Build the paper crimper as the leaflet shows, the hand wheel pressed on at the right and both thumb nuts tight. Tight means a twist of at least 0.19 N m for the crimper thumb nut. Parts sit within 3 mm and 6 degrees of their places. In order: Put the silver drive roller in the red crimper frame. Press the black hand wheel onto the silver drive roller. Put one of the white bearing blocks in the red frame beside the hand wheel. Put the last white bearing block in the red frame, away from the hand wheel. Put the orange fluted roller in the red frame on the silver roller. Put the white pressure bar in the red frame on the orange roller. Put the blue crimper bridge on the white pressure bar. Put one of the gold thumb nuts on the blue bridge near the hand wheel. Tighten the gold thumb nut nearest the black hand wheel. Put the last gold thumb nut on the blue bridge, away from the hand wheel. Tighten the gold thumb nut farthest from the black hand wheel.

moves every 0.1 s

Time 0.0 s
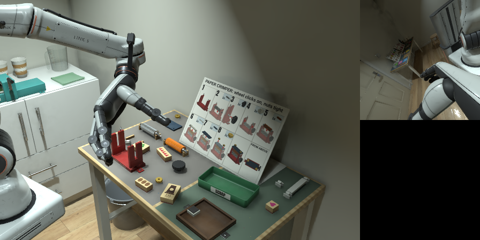C528 R475610440558543431419528449136t521485675i530648677m506649678r482650673l460647646e379544458

hold
B499497500
B497489500
B494479500
B491468500
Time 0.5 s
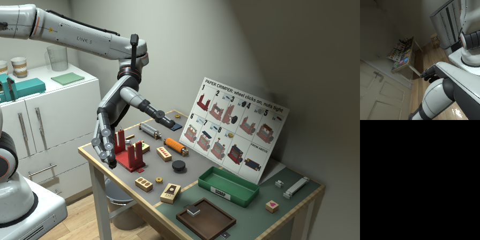C528 R479610436558542431419528449136t521485675i530648677m506649678r482650673l460647646e382544455

B489460500
R501500498 B486451500
B484445500
B483440500
B482437500
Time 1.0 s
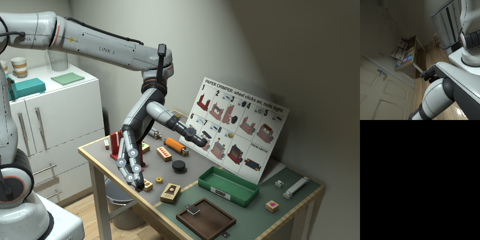C528 R499610413558543431419528449136t521485675i530648677m506649678r482650673l460647646e400544434

B482435501
B482436501
B483439500
B484443500
B486450500
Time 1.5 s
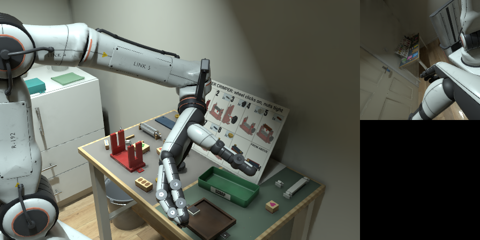C528 R522610387558543431419528449136t521485675i530648677m506649678r482650673l460647646e423544407

B488457500
B490466500
B493475500
B496485500
hold
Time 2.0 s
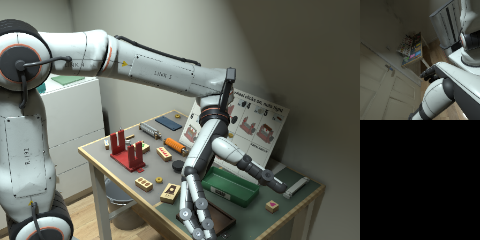C528 R531610376558543431419528449136t521485675i530648677m506649678r482650673l460647646e435544394

hold
hold
hold
hold
R500501500
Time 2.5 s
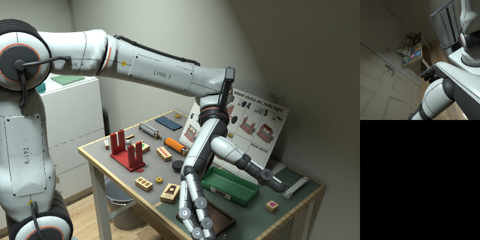C528 R531610376558543431419528449136t521485675i530648677m506649678r482650673l460647646e435544394

R499507500e500507500
R499515500e500516500
R500522500e500521500
R500524500e501521501
R500524500e501521501
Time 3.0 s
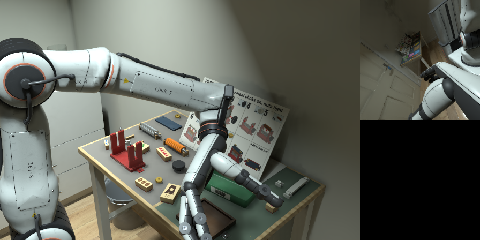C528 R531619376558543431419528449136t521485675i530648677m506649678r482650673l460647646e435552394

R499520500e499521500
R499512500e497519499
hold
R500500499
hold
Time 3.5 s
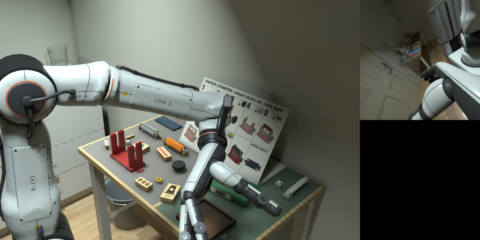C528 R531625376558543431419528449136t521485675i530648677m506649678r482650673l460647646e434559394

hold
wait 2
Ri501500500r500493501l500499500
Ri502500500m501500500r500461498l502479508
Ri503500500m503500500r502417467l507436502
Rr503420431l510413467
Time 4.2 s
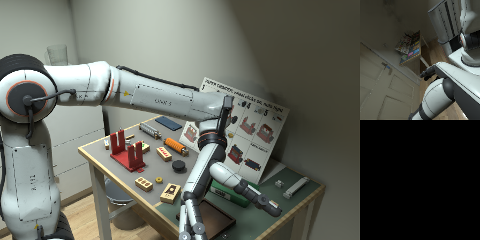C528 R531625376558543431419528449136t521485675i532648677m508649678r484580655l465598653e435559394

Rm502500500r502457431l507436435
Rr501490462l502477442
Ri501500500r501499491l500501471
Rr501500497l501501493
R499500503500498501500t500504501i500493501m500496500r501501494l501500497
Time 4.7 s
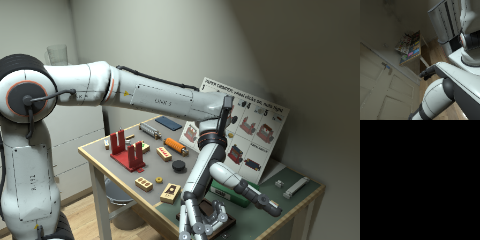C528 R531625376559543431419528448136t521484675i534648677m509649678r486557598l470555586e435559394

R496502509500494503500t500510501i500487501m500490500
R493503517499490504500t500511501i500486500m500488500r500500497
R491505523499486506500t500513500i500489500m500488500
R490506527499484507500t500512500i500489500m500488500
R489506528499483508500t500512500i500487500m500488500
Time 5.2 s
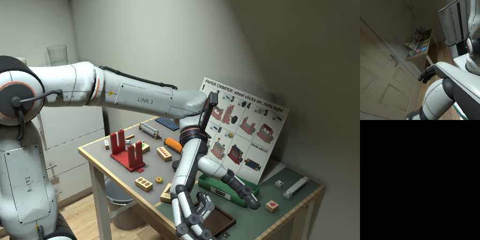C528 R528627387567547443429520433107t522502677i533629678m509632678r486557594l470555585e429559391

R490506529499483508500t500513500i500488500m500488500
R490506528499483508500t500512500i500488500m500488500
R490507528499482508500t500511500i500488500m500488500
R490506528499482508500t500510500i500488500m500488500
R491506528499483509500t500510500i500488500m500488500
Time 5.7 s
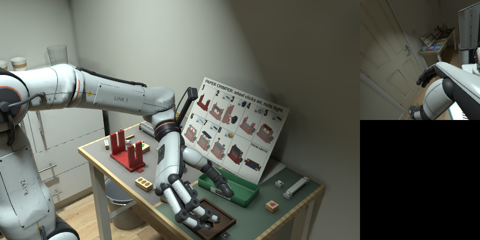C528 R522631406575557467455508411066t522521677i533606678m509611678r486557594l470555585e424559386

R491506529499483509500t500509500i500495500m500488500
R492507529499482508500t500509500i500496500m500495500
R492506530499482508500t500498500i500499500
R491506530499483509500t500505499i500494499m500497499r500500498l500500499
R491507531498483509500t499500500i500499500m500499500r499500500l501500500
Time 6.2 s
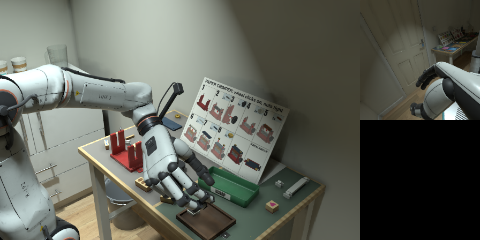C528 R517635422573567487482500402052t522528676i533600678m509603678r486557594l470555585e423559381

R492507532498482508500t500505500m500498500
R491507533498482508500t500507499i500498499m500497499r500500499l500500499
R491507534497482508500t500501500i500501500m500499500r501500500l500501500
R492507535496482508500t500503500i500499500m500498500
R492508536496483508500t500498501i500502501m500501501r500500501l500500501
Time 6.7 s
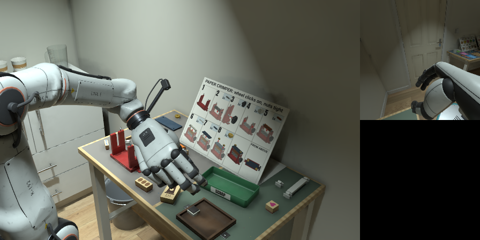C528 R511640443563578505519492402044t521534676i533599678m509599678r486557594l470556584e425559381

R491508537496483508500
R491507537496482508500
R491507539496482508500
R491508540496483508500l501500500
R490509541495482508500
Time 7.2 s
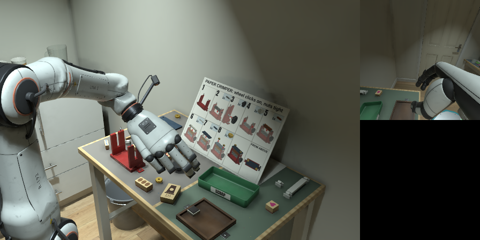C528 R505645462549586514546488412046t521533677i533600678m509600678r486557594l469555585e428559388

R491508542494482507500
R490508543495482506500
R490509544495482506500
R490509544495482506500
R490510545495482506500
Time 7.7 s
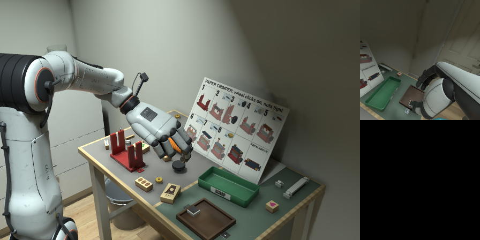C528 R499651486534593516573484434046t521533677i533600678m509600678r486557594l470556585e431559400

R489510547495482506500
R489510548495482505500
R488510549496482505500
R488510550496482504500
R488510551496482504500
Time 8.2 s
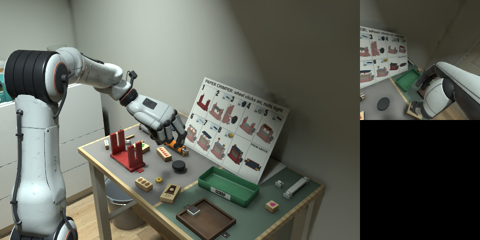C528 R490657515520597513593486466046t521533677i533600678m509600678r486557594l470556585e432562416

R488511552496481504500
R488511552496481503500
R488510551497482502500
R487511552498482502500
R487511552499482501500
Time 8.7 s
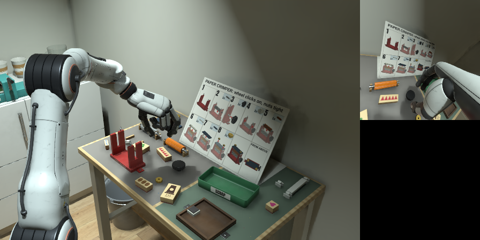C528 R483663541512599508599488497046t521533677i533600678m509600678r486557594l470556585e433570434

R487511551499483500500
R487511551499483500500
R487511552500483499500
R487511551500482499500
R487510551501483498500
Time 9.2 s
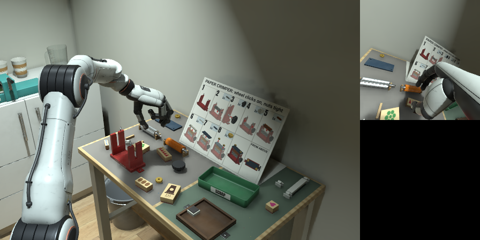C528 R474671572511599506594488533046t521533677i533600678m509600678r486557594l470556585e432582451

R487510551502483498500
R486511551502483498500
R487511550502483498500
R488510547502484498500
R491508540502486498500
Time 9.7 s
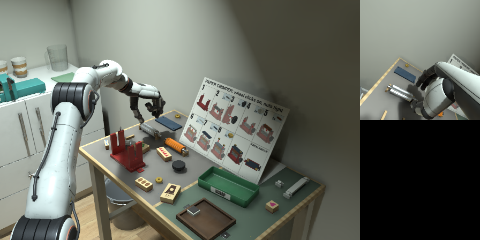C528 R466677596512599508581485557046t521533677i533600678m509600678r486557594l470556585e431599465

R494506530502490498500
R497503520503494499500
R499501512503496500500
R501500506
R502499502
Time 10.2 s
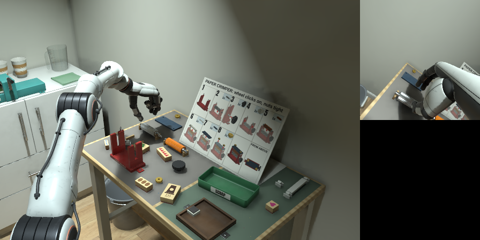C528 R463679607513599511573483566046t521533677i533600678m509600678r486557594l470556585e431608471

R501499500501500500500
R501498499
hold
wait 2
R501498498
R501497497
